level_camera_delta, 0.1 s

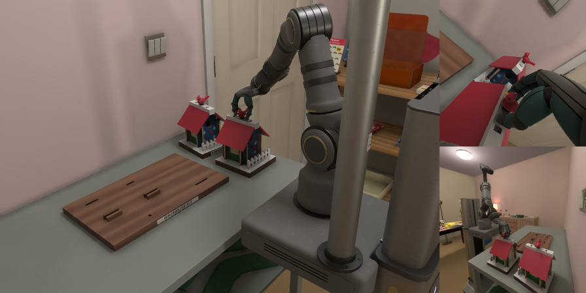R 57 506 1253, -10 99 5, -67 -10 74, 34, tips 13 16 104, 18 63 105, 3 63 105. Base. Camera 688, -1 45 90, 100 3 0

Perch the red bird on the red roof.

R501488501500500500521t500487500i500512500m500512500 B500500500
